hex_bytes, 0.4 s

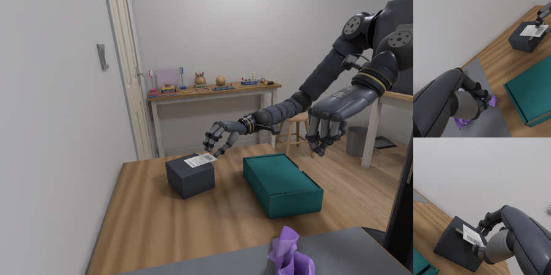R -1 319 694, -64 67 -38, -58 -74 -34, 23, tips 15 27 124, 24 66 125, 7 66 125, -10 40 66, -21 39 60. L 224 220 457, -11 99 -1, 98 11 15, 0, tips 16 -45 122, 25 -51 126, 5 -50 125, -10 -41 60, -22 -41 54. Base. Camera 413, -3 37 93, 100 7 0

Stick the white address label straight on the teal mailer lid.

80B8088AA800800800DA98017E98018007B98018007B8801800800800800800800800800800800800800FFF800800800800800800800800800800800800800800800800800800
